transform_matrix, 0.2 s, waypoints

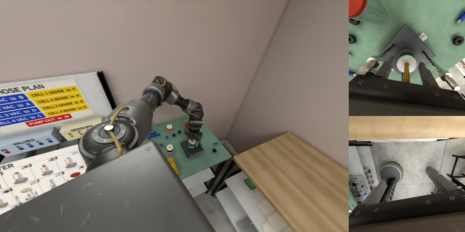R 421 -472 1320, 0 0 -100, 0 -100 0, 110. L 493 425 939, 5 2 -100, 31 -95 0, 63. Head 56 41. Camera 97 70 1632, 42 63 -65, 83 -56 0
right matrix: 1.000 0.000 0.000 0.421 0.000 -1.000 0.001 -0.472 0.000 -0.001 -1.000 1.320; gripper: 0.110
left matrix: 0.949 0.311 0.048 0.493 0.310 -0.950 0.016 0.425 0.051 -0.001 -0.999 0.939; gripper: 0.063
head: 0.979 0.713

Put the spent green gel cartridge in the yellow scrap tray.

right matrix: 1.000 -0.001 0.000 0.421 -0.001 -1.000 0.001 -0.472 0.000 -0.001 -1.000 1.320
left matrix: 0.949 0.311 0.048 0.493 0.310 -0.950 0.016 0.425 0.051 -0.001 -0.999 0.938; gripper: 0.023
